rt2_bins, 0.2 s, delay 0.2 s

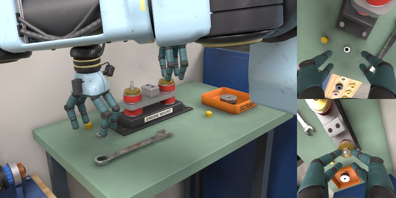R 485 -80 112, 0 0 -100, 89 -45 0, 22, tips 18 -19 131, 19 19 131, -19 19 131, -19 -19 131. L 483 182 41, 0 -1 -100, -93 -36 0, 66, tips 18 42 130, 19 -41 131, -19 -41 131, -19 41 131. Base. Camera -119 495 346, 73 -59 -35, -64 -77 -4

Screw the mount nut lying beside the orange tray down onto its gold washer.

0 133 129 128 127 127 189 204 128 128 128 128 128 128 128 128 128 128 128 128 128 128 128 128 128 128 103 128 128 128 128 128 128 128 128 128 128 128 128 128 128 128
